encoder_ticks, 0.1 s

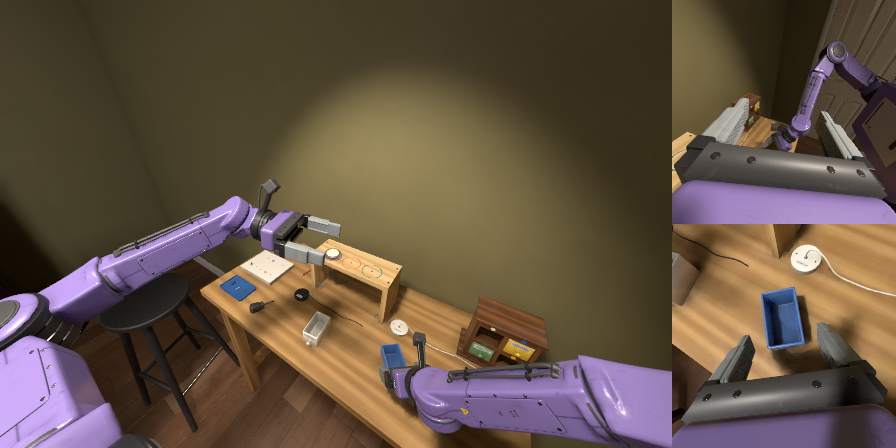R joints 118 2 39 109 30 36 103, 503 38 887, 53 33 -78, 53 -85 0, 88. L joints 161 85 32 110 14 -69 126, 456 226 1267, 17 -98 -12, -98 -17 0, 94. Torso joints 777. Base. Camera 131 41 1520, 78 40 -49, 45 -89 0
3386,2076,2492,3287,2391,2456,3219,88,3883,3010,2413,3301,2208,1260,3479,94,777,0,0,2048

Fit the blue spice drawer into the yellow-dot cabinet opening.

3327,2049,2484,3213,2388,2441,3213,88,3883,3010,2413,3301,2208,1260,3479,94,777,0,0,2048
